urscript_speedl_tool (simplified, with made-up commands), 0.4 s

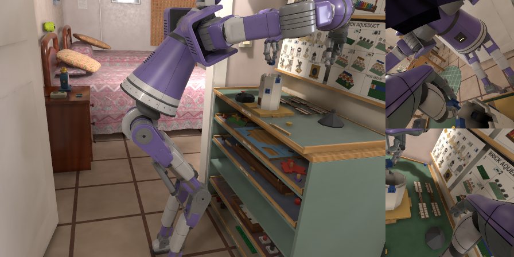R 535 152 1222, 0 100 0, 47 0 88, 96, tips 15 -10 124, 23 105 125, 7 105 126, -10 40 66. L 367 183 1432, 6 97 -23, 79 10 61, 11, tips 15 -33 125, 24 -58 126, 7 -59 125, -10 -42 56. Base. Camera 1235, 2 35 94, 100 -5 0

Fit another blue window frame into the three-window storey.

right: speedl(in_tool([0.000, 0.000, 0.000, 0.00, 0.00, 0.00]), a=5)
right: rq_move(0)
right: set_thumb([0.000, 0.000, 0.000])
right: set_index([0.000, 0.000, 0.000])
right: set_middle([0.000, 0.000, 0.000])
right: set_ring([0.000, 0.000, 0.000])
left: speedl(in_tool([0.039, -0.046, 0.076, 0.24, 0.10, 0.79]), a=5)
left: rq_move(255)
left: set_thumb([0.000, 0.000, 0.000])
left: set_index([0.000, 0.000, 0.000])
left: set_middle([0.000, 0.000, 0.000])
left: set_ring([0.000, 0.000, 0.000])
set_base([0.000, 0.000, 0.000])
